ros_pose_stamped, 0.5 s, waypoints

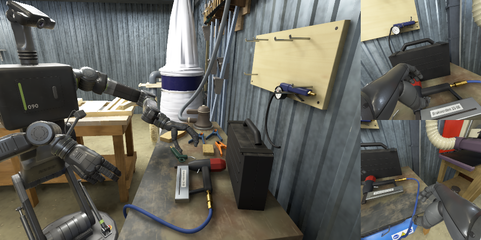R 528 25 155, 3 58 -82, 100 0 3, 44, tips 15 17 124, 23 76 125, 7 77 126, -10 40 66, -21 39 60. L 590 346 144, 57 -11 -82, -66 -66 -37, 53, tips 15 -13 124, 21 -81 125, 4 -81 126, -13 -81 122, -27 -83 109. Camera 1043 -242 522, -61 72 -33, 76 64 0
right_pose: {position: {x: 0.5275, y: 0.0251, z: 0.1551}, orientation: {x: -0.671, y: -0.676, z: -0.226, w: 0.204}}
right_gripper: {position: 0.0442}
right_thumb: {thumb_x: 0.0149, thumb_y: 0.0172, thumb_z: 0.1245}
right_index: {index_x: 0.0232, index_y: 0.0764, index_z: 0.1254}
right_middle: {middle_x: 0.0067, middle_y: 0.0766, middle_z: 0.1256}
right_ring: {ring_x: -0.0097, ring_y: 0.0404, ring_z: 0.0662}
right_little: {little_x: -0.0210, little_y: 0.0389, little_z: 0.0598}
left_pose: {position: {x: 0.5896, y: 0.3462, z: 0.1440}, orientation: {x: -0.861, y: 0.408, z: -0.294, w: 0.074}}
left_gripper: {position: 0.0528}
left_thumb: {thumb_x: 0.0152, thumb_y: -0.0131, thumb_z: 0.1242}
left_index: {index_x: 0.0205, index_y: -0.0808, index_z: 0.1253}
left_middle: {middle_x: 0.0043, middle_y: -0.0808, middle_z: 0.1257}
left_ring: {ring_x: -0.0128, ring_y: -0.0811, ring_z: 0.1221}
left_little: {little_x: -0.0272, little_y: -0.0831, little_z: 0.1094}

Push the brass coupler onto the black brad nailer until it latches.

right_pose: {position: {x: 0.5280, y: 0.0251, z: 0.1547}, orientation: {x: -0.671, y: -0.676, z: -0.226, w: 0.204}}
right_thumb: {thumb_x: 0.0149, thumb_y: 0.0171, thumb_z: 0.1245}
right_index: {index_x: 0.0232, index_y: 0.0772, index_z: 0.1254}
right_ring: {ring_x: -0.0098, ring_y: 0.0404, ring_z: 0.0659}
right_little: {little_x: -0.0208, little_y: 0.0389, little_z: 0.0598}
left_pose: {position: {x: 0.5538, y: 0.3401, z: 0.1698}, orientation: {x: -0.861, y: 0.409, z: -0.292, w: 0.071}}
left_gripper: {position: 0.0529}
left_thumb: {thumb_x: 0.0152, thumb_y: -0.0125, thumb_z: 0.1245}
left_index: {index_x: 0.0205, index_y: -0.0807, index_z: 0.1253}
left_middle: {middle_x: 0.0042, middle_y: -0.0812, middle_z: 0.1257}
left_ring: {ring_x: -0.0124, ring_y: -0.0816, ring_z: 0.1221}
left_little: {little_x: -0.0272, little_y: -0.0830, little_z: 0.1094}
